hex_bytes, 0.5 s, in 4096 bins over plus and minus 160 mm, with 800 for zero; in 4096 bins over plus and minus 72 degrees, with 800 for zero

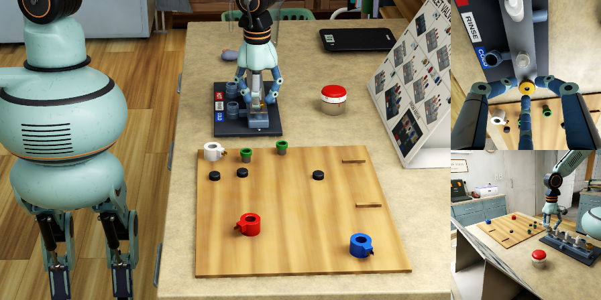R 63 757 1540, 1 100 0, 80 -1 -60, 35, tips 0 -25 147, 22 13 146, -22 12 146. Base. Camera 1697, -1 50 87, 100 2 0

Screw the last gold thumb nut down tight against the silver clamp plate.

8028008278007FC363C16800800800800800800800800800800800800
